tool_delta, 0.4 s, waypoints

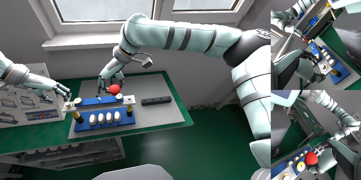R -76 295 262, 1 100 0, -91 1 -41, 36, tips 13 11 105, 20 59 105, 5 58 105. L -282 328 233, 0 100 0, -97 0 -24, 39, tips 13 -14 104, 20 -65 105, 5 -65 106. Base. Head -9 41. Camera 551, 2 76 65, 100 -2 0

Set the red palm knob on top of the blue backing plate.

R480562509499499500485t501514498i499492499m500493498 L500500500500500500501t500501500 B500500500
